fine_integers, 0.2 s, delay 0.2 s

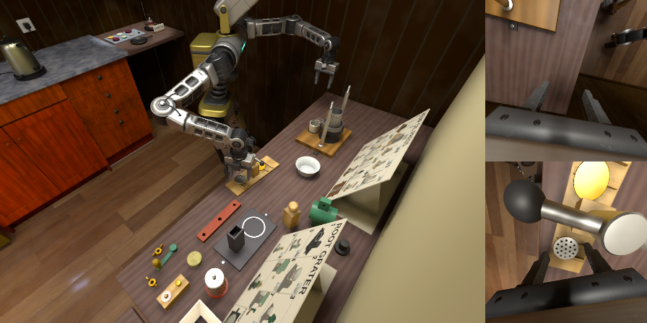R 177 -492 47, -1 0 -100, 99 -13 -1, 66. L 524 131 163, 0 1 -100, -87 50 1, 65. Base. Camera 341 -1164 846, -15 68 -72, 98 18 -4
17709,-49196,4658,-23509,-20685,73,6639,52446,13067,16325,-15722,27192,108,6487,0,0,0

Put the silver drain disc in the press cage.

17621,-49222,3276,-23591,-20765,24,6639,52449,13071,16320,-15724,27192,109,6487,0,2,5
